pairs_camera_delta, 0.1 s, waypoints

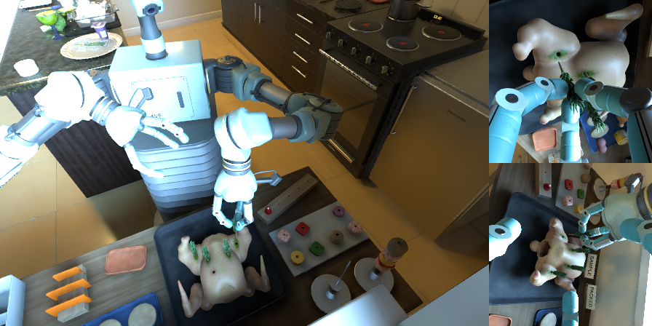R -173 -27 655, 79 52 32, 15 34 -93, 100, tips 0 -58 147, 50 29 147, -50 29 147. L -23 141 663, -4 86 51, 65 41 -64, 9, tips 0 13 146, 10 -6 146, -11 -6 146. Base. Camera 739, -4 -68 -74

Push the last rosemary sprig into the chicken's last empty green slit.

R: position x=+1 y=-1 z=+0 rotation rx=+0.1 ry=+0.1 rz=-0.1 thumb thumb_x=+0 thumb_y=-1 thumb_z=+0 index index_x=+0 index_y=+0 index_z=+0 middle middle_x=+0 middle_y=+0 middle_z=+0 | L: position x=-2 y=+12 z=+7 rotation rx=-0.1 ry=+0.0 rz=+0.0 grip=-9 thumb thumb_x=+0 thumb_y=-7 thumb_z=-3 index index_x=-9 index_y=+5 index_z=-5 middle middle_x=+8 middle_y=+6 middle_z=-4 | base forward=+0 left=-1 turn_left=+0.0
